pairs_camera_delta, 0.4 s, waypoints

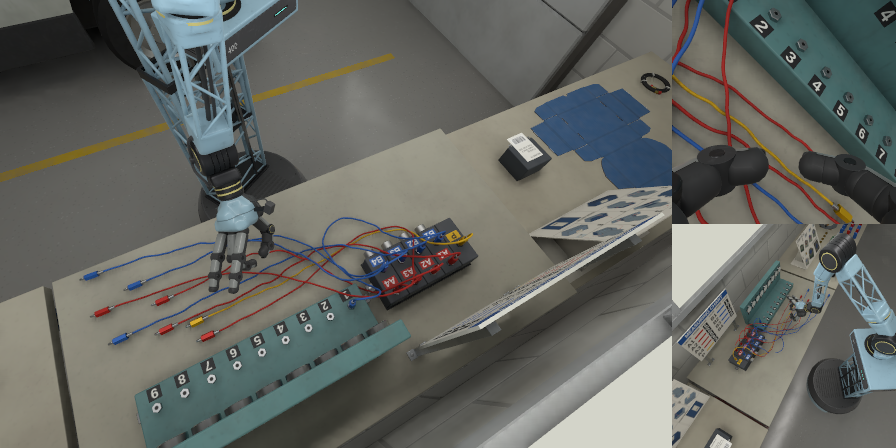R -192 91 812, 26 88 39, -40 46 -79, 22, tips 0 -24 157, 30 125 157, 0 22 160, -30 124 157. Base. Camera 907, 6 -44 -89

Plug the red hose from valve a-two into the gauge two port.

position x=-103 y=+22 z=-15 rotation rx=+10.5 ry=-26.8 rz=-7.3 grip=-1 thumb thumb_x=+0 thumb_y=+0 thumb_z=+0 index index_x=+0 index_y=+0 index_z=+0 middle middle_x=+0 middle_y=+0 middle_z=+0 ring ring_x=+0 ring_y=+0 ring_z=+0 | base forward=+0 left=+0 turn_left=+0.0
